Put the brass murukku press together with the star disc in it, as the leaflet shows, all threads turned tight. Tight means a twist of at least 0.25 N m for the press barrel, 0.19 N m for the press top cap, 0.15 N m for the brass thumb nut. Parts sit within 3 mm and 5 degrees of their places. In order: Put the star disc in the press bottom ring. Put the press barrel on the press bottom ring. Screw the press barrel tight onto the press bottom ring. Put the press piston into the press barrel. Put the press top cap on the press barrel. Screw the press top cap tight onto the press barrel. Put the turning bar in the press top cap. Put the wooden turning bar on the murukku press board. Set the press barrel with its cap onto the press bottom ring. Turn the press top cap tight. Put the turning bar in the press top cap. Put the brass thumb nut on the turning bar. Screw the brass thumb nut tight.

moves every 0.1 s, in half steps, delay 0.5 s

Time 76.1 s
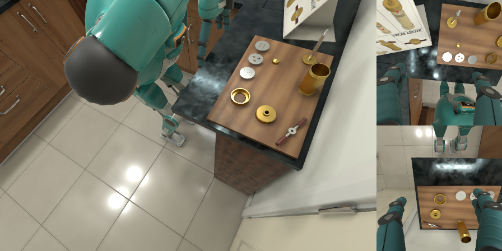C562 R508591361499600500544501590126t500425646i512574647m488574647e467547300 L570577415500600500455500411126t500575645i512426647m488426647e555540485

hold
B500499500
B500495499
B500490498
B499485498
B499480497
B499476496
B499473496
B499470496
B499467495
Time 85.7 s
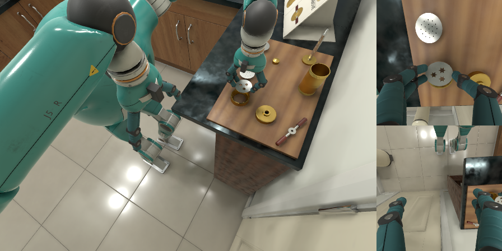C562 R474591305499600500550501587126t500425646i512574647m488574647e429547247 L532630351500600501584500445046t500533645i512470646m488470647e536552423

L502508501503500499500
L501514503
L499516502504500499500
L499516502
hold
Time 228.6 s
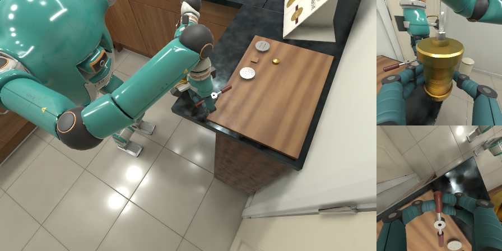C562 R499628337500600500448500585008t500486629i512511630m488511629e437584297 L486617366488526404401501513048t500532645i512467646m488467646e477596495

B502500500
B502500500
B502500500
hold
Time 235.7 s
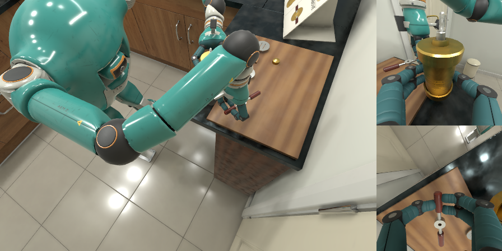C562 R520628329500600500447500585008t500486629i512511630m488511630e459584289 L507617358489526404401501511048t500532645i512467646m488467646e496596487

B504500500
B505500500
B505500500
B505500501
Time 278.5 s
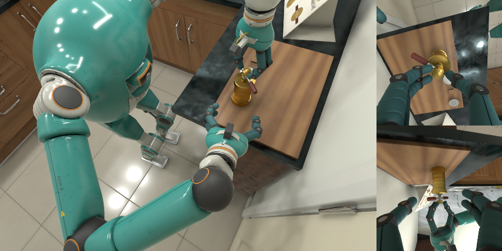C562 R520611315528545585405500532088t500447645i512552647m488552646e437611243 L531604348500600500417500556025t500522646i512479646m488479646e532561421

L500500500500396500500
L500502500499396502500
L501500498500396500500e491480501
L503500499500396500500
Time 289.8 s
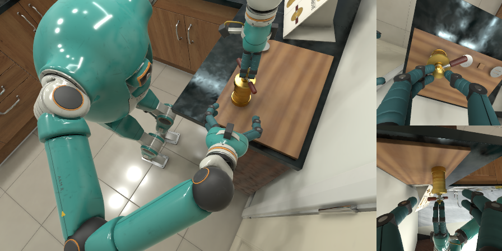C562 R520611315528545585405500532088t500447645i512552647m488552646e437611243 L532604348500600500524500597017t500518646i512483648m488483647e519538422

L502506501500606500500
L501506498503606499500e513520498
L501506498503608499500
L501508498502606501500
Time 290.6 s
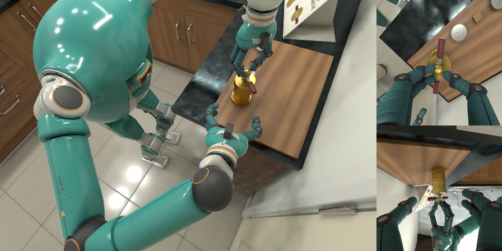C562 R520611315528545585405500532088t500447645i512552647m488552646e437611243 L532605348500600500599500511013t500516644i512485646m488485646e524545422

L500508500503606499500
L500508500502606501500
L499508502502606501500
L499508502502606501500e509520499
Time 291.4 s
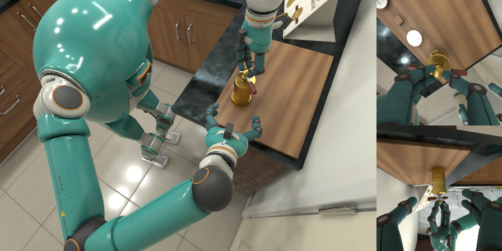C562 R520611315528545585405500532088t500447645i512552647m488552646e437611243 L532605347500600500511500401013t500516645i512485647m488485646e529554422

L501510503503606499500
L501508503503608499500
L501508503502608501500t500494499i500506498
L501508503502606501500t500493498m500504499e505514498
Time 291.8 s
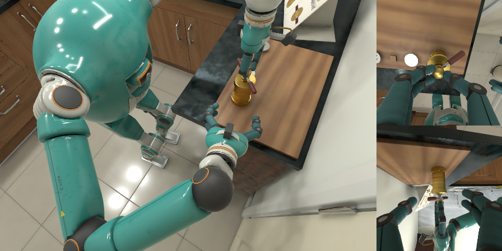C562 R520611315528545585405500532088t500447645i512552647m488552646e437611243 L531605347500600500438500422014t500516645i512485647m488485646e530557422

L502508501501604498500i500508497e504512499
L502508501501606498500t500492497m500505498e505516498
L504508501502606501500e505518498
L504508501502606501500
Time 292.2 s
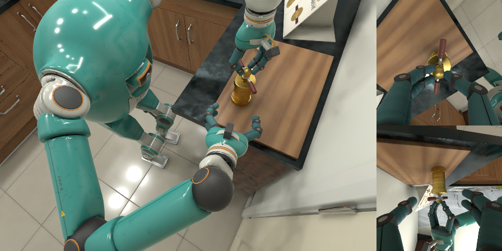C562 R520611315528545585405500532088t500447645i512552647m488552646e437611243 L531605348500600500401500489015t500517645i512485647m488485646e532562421

L504508501501606498500
L502508501501598498500
L502508501502562501500
L502508501502524501500t500492498i500509497m500506499
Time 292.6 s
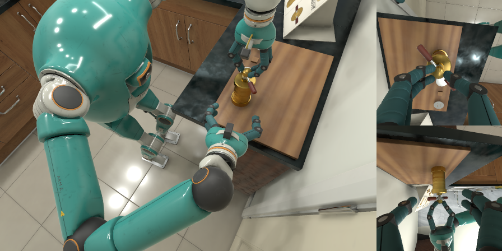C562 R520611316528545585405500532088t500447645i512552647m488552646e437612243 L531605348500600500422500562015t500517644i512485647m488484646e532564421

hold
hold
L502506501500496500500t500494499i500507498m500504499
L502502501500494500500t500498499i500502499m500502499
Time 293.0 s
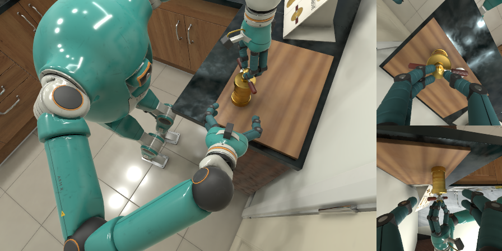C562 R520611316528545585405500532088t500447645i512552647m488552646e437611243 L531605348500600499483501598015t500516644i512485647m488485646e533567420

L502500501500492500500t500501500i500499500m500499500
L500500500500484500500t500502500i500498500m500498500
L500500500500452500500t500504500i500497500m500497500
L500500500500416500500i500497500m500497500e495480502
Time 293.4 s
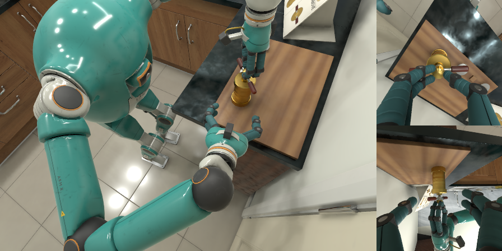C562 R520611315528545585405500532088t500447645i512552647m488552646e437611243 L531605348500600500487500599014t500516645i512485647m488485646e533567420

L500500500500398500500
L499498497498396499500t500500499
L498500499497396501500t500501500i500498500m500499500
L500500500497396501500m500499500
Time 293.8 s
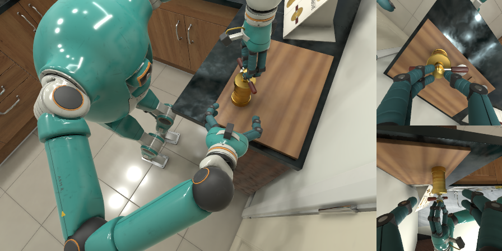C562 R520611315528545585405500532088t500447645i512552647m488552646e437611243 L532605348500600500476500597018t500518645i512483647m488483646e533566420

L501500498500394500500t500502501m500499500e494484504
L501500498500394500500m500499500
L501498498500396500500m500499500
L500500500497396501500e493480502
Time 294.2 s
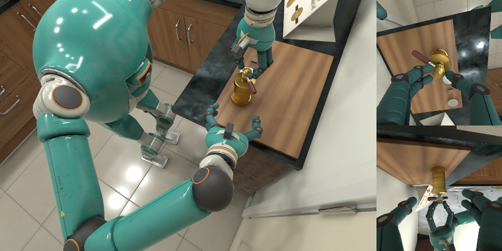C562 R520611315528545585405500532088t500447645i512552647m488552646e437611243 L531605348501600500416500555023t500521644i512480647m488480646e532563421

L500500500498396499500
L500500500500394500500
L501500498499394502500
L501500498497396501500
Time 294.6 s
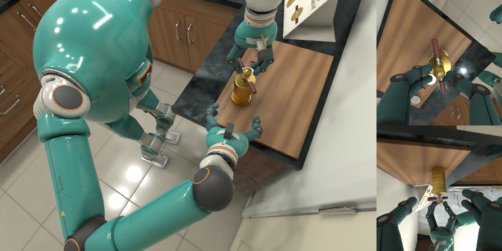C562 R520611315528545585405500532088t500447645i512552647m488552646e437611243 L531605348500600500401500489026t500522645i512479647m488479646e531560421

L502500501498394499500e490478503
L500500500500396500500
L500500500500394500500
L502500501500396500500
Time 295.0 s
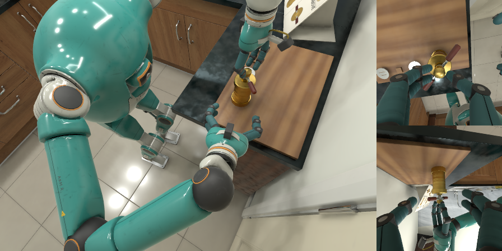C562 R520611315528545585405500532088t500447645i512552647m488552646e437611243 L532605348500600501445500416026t500522645i512479647m488479647e530556422

L502500501499394502500e489476502
L500500500499396502500
L500500500500396500500
L499502502500396500500
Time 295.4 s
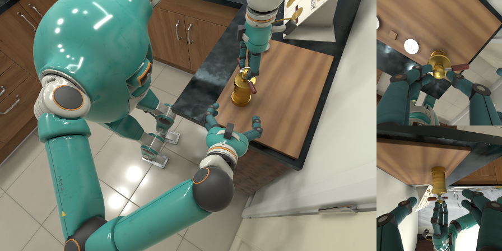C562 R520611315528545585405500532088t500447645i512552647m488552646e437612243 L532605347500600500520500402026t500522645i512479647m488479647e528552422

L499500502498394499500
L499498502500396500500
L500500500500396500500e485476499
L500500500500394500500
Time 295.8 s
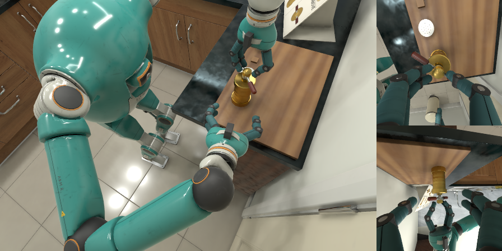C562 R520611315528545585405500532088t500447645i512552647m488552646e437611243 L532605347499600500584501445026t500522645i512479647m488479647e526548422

L499500502500396500500
L499500502499396502500
L500500500497396501500e482474498
L500500500500402500500
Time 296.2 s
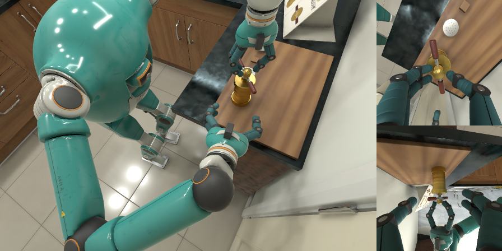C562 R520611316528545585405500532088t500447645i512552647m488552646e437611243 L532605348500600500598500521026t500522645i512479647m488479647e523544422

L498500499500438500500
L498500499500476500500
hold
hold
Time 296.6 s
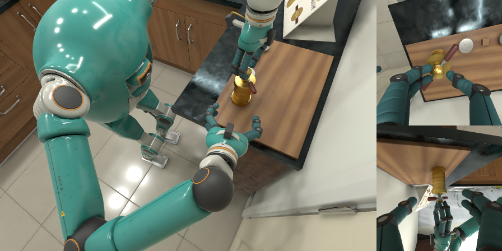C562 R520611315528545585405500532088t500447645i512552647m488552646e437611243 L532605348500600500555500584026t500522645i512479647m488479647e520539422

L500500500500504500500t500496500i500505499m500504500
L502500501500508500500i500506499m500505500
L502500501500510500500t500495500i500506500
L500500500500508500500t500495500i500505500m500505500
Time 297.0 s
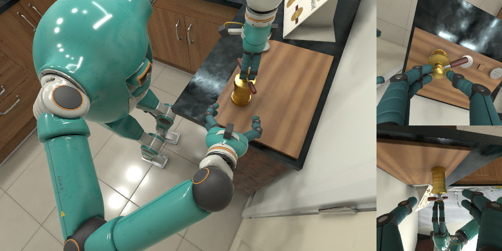C562 R520611315528545585405500532088t500447645i512552647m488552646e437611243 L532605348500600500520500598026t500522645i512479647m488479647e518537421

L500504500500508500500t500495500i500499500m500505500
L500506500500514500500t500498499i500503499m500502499
L500508500500548500500t500492496i500508497m500506497
L502508501500584500500t500486493i500514495m500511495
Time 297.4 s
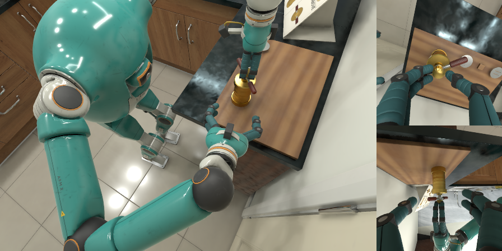C562 R520611315528545585405500532088t500447645i512552647m488552646e437611243 L532605348500600500523500597020t500519645i512483646m488482647e519537422

L503506499500600500500t500483493i500514495m500512496
L502506501502606501500
L500508500503606499500t500485494m500511496e513520500
L501508498501606498500t500487495i500511496m500510497e513520500
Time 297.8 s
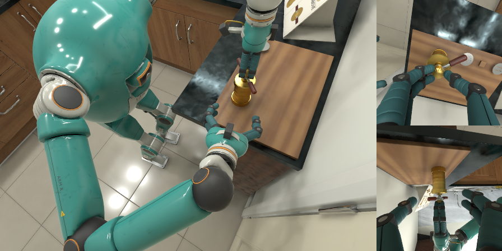C562 R520611315528545585405500532088t500447645i512552647m488552646e437611243 L532605348500600500534500594017t500517646i512483647m488484647e520538422

L500508500502606501500t500492497i500508497m500507498e513522500
L502508501502604501500t500496499i500505499m500503499
L500508500502604501500t500497499i500504499m500502499
L500508500500606500500
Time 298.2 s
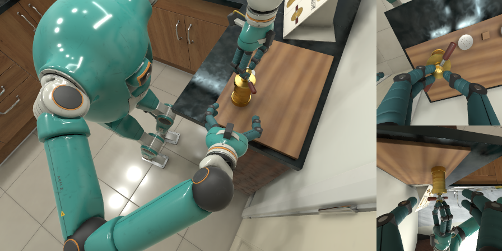C562 R520611315528545585405500532088t500447645i512552647m488552646e437611243 L532605348500600500589500546013t500516644i512485646m488485646e523543423

L500508500500606500500t500495498m500503499
L500506500503606499500t500493498i500505498e510518497
L500506500503606499500i500506498m500504499
L500508500502606501500t500492497i500507498m500505499
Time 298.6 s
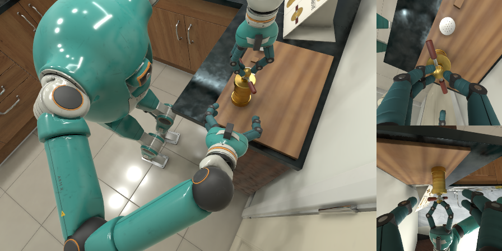C562 R520611315528545585405500532088t500447645i512552647m488552646e437611243 L532605348500600500596500471015t500517645i512485646m488485646e526548423

L499508502502606501500
L500508500500606500500t500490496i500508497m500506498e507516498
L500508500500606500500
L501506503503606499500t500489496i500509497m500507498
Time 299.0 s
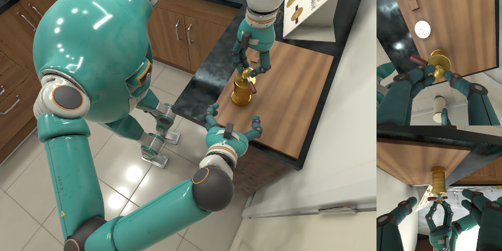C562 R520611315528545585405500532088t500447645i512552647m488552646e437611243 L532605347500600500547500412015t500517645i512485646m488485646e528552422

L501508503503606499500
L499508502502606501500t500488496i500510497m500508498
L501508503502606501500e506516502
L501508503500606500500
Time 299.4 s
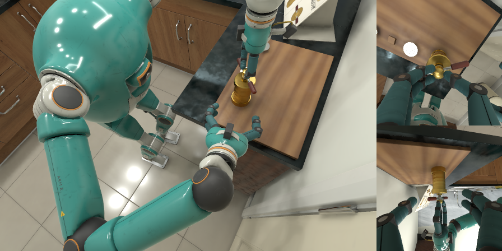C562 R520611315528545585405500532088t500447645i512552647m488552646e437611243 L532605347500600500481500402015t500517645i512485646m488485646e529555422

L502508501500606500500
L502508501503604499500t500488495i500511496m500509497
L502508501503604499500
L502508501502606501500e504514499
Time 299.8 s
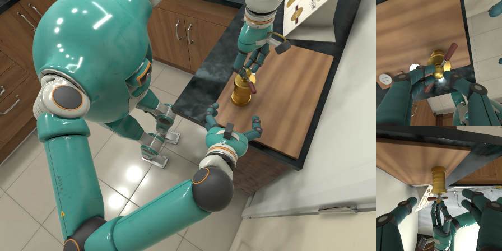C562 R520611315528545585405500532088t500447645i512552647m488552646e437611243 L531605347500600500412500453014t500516644i512485646m488485646e531559422

L504508501502606501500
L504508501501606498500t500490497i500509497m500506498
L502508501501606498500t500495499i500506498m500503499
L502508501502598501500t500497500i500504499m500501500
